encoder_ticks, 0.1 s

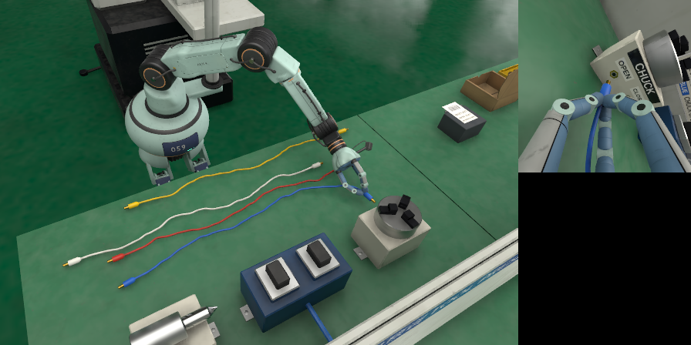R joints -45 56 81 61 -49 23, 617 424 57, 93 3 -37, 20 -87 45, 1, tips 0 -10 147, 5 3 145, -9 6 148. Torso joints 263. Base. Camera 1093 -252 951, -58 34 -74, 48 88 3
1541,2680,2972,2744,1486,2309,1,0,-10,147,5,3,145,-9,6,148,263,0,0,2048

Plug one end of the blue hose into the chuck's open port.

1542,2700,2939,2764,1481,2296,0,0,-4,144,1,0,142,0,0,143,263,0,0,2048
